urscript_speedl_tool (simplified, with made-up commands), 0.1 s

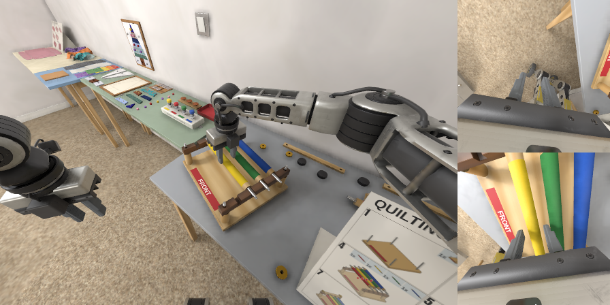R -7 396 375, 0 100 0, 84 0 54, 39. L -310 348 158, 0 100 0, 96 0 29, 32. Base. Head 0 45. Camera 523, 0 71 71, 100 0 0

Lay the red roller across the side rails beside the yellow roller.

right: speedl(in_tool([-0.165, 0.130, -0.085, -0.01, 0.01, -0.12]), a=5)
right: rq_move(164)
left: speedl(in_tool([0.000, 0.000, 0.000, 0.00, 0.00, 0.00]), a=5)
left: rq_move(180)
set_base([0.000, 0.000, 0.00])
set_head([0.00, 0.00])
